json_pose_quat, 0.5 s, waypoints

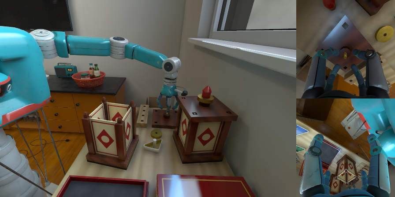R 245 -66 342, 0 0 -100, -9 100 0, 126, tips 0 -73 123, 72 0 123, 0 72 123, -72 0 123. L 574 448 80, 0 0 -100, 27 -96 0, 46, tips 0 30 123, 29 0 123, 0 -30 123, -29 0 123. Base. Camera 685 -179 427, -30 85 -43, 94 34 2
{"right": {"position": [0.245, -0.066, 0.342], "rotation": [0.002, 0.046, -0.999, 0.001], "gripper": 0.126, "thumb": [0.000, -0.073, 0.123], "index": [0.072, 0.000, 0.123], "middle": [0.000, 0.072, 0.123], "ring": [-0.072, 0.000, 0.123]}, "left": {"position": [0.574, 0.448, 0.080], "rotation": [0.001, -0.990, -0.138, 0.000], "gripper": 0.046, "thumb": [0.000, 0.030, 0.123], "index": [0.029, 0.000, 0.123], "middle": [0.000, -0.030, 0.123], "ring": [-0.029, 0.000, 0.123]}, "base": [0.000, 0.000, 0.000]}

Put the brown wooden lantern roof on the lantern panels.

{"right": {"position": [0.245, -0.066, 0.343]}, "left": {"position": [0.571, 0.450, 0.033], "index": [0.030, 0.000, 0.123], "ring": [-0.030, 0.000, 0.123]}}
